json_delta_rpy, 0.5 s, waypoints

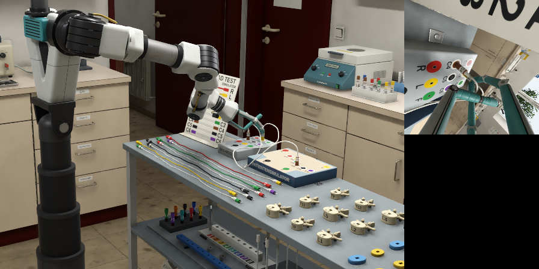R 815 -112 74, 77 -30 -57, 54 -16 82, 32, tips 0 53 154, 5 3 198, -6 3 199. Base. Camera -837 -1829 763, 60 75 -28, 79 -62 2

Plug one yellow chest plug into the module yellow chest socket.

{"arm": {"position": {"x": 0.2, "y": -0.4, "z": 1.5}, "grip": 0.23, "index": {"index_x": 7.2, "index_y": 4.2, "index_z": -0.3}, "middle": {"middle_x": -6.2, "middle_y": 4.2, "middle_z": -0.7}}, "base": {"forward": 0.2, "left": 0.2, "turn_left": 0.0}}
